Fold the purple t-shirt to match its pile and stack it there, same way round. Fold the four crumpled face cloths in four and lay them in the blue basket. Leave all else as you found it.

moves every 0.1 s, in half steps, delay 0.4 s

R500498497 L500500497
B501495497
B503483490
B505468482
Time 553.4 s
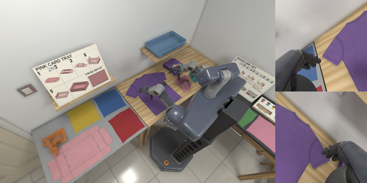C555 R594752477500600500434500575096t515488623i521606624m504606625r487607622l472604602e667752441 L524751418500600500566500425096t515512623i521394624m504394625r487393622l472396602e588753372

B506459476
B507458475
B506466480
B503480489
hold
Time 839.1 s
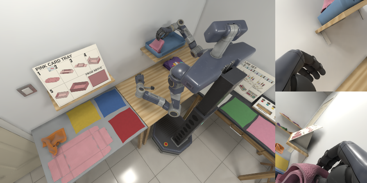C555 R553686527444575467435434461007t514540622i522561625m504561625r487556622l472558609e642705511 L514744456511581558509557419034t515478624i521428625m504429625r487428621l472426609e576738376

R523526514506500492500
R521528513506500492500
R523530514506500492500
R521528513506500492500m500496499
R520528511506500492500
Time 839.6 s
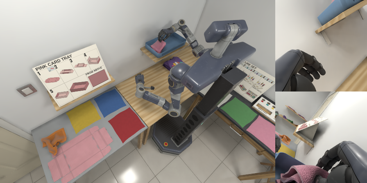C555 R559694532450581470430442458007t514539622i521561625m504561625r487556622l472558609e646704512 L514744456511581558509557419034t515478624i521428625m504429625r487428621l472426609e576738375

R520528511506500492500
R518528513506500492500l500499500
R516526510507500490500t502512496
R511524506506500492500r500499499
R510524504506500492500m500496499
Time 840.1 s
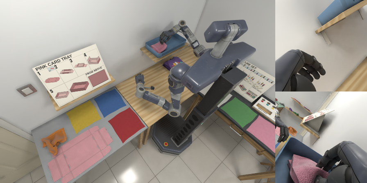C555 R565702536457586474426450456007t514539623i521560625m504561625r487556622l472558609e649705512 L514744456511581558509557419034t515478624i521428625m504429625r487428621l472426609e576738375

R510524504506500492500i499491497
R507516501503500494500
Rt502513495m500496498
Rr500499500
hold
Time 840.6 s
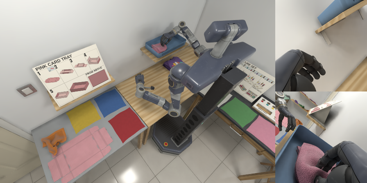C555 R568709539464591479422458453007t514538623i521560625m504560625r487556621l472557609e651705512 L514744456511581558509557419034t515478624i521428625m504429625r487428621l472426609e576738375

R503502500
R507498504
R513494507
R514492508e510490507
R513492507m501496499
R510492504t502508497i500494498m501498499r500502500l500502500
R503490500t501499500i501500500m500502500r500507500l500506500
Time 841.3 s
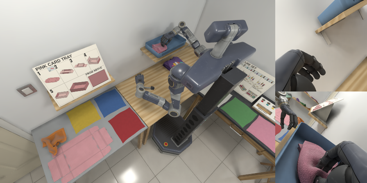C555 R570709540465591479422459453007t514538623i521560625m504560624r487555621l472557609e651704512 L514745456511581558509557419034t515478624i521428625m504429625r487428621l472426609e576738376

R500492497t501485501i500511500m500511500r501514500l501512500
R500494497t501483501i500513500m500512500l500512500
Rt501484500i499513500m500510500r500510500l501509500
R500496497t500493500i500506500r500506500l500507500
Rt500499500i500501500m500501500
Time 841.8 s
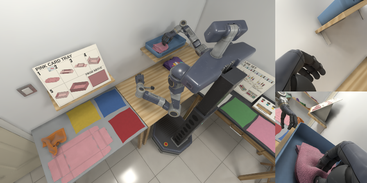C555 R571707541465591479422459453014t515534624i521562625m504563625r487561621l472563610e652703513 L514744456511581558509557419034t515478624i521428625m504429625r487428621l472426609e576738376

Ri500498500
Rt500502500
R503498497t499500500i500500501r500501500l500501500
R507494501
R511488506t500498500i500502500m500502500r500502500l500502500
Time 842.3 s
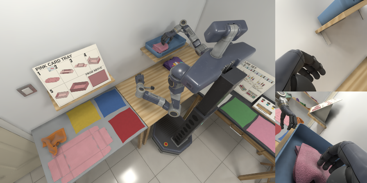C555 R571707541465591479422459453037t515521624i521573625m504573625r488572621l473574610e652702514 L514744456511581558509557419034t515478624i521428625m504429625r487428621l472426609e576738376

R514484508
R516482507
R518470501499502501500
R520458497499504504500
R523452494497504506500
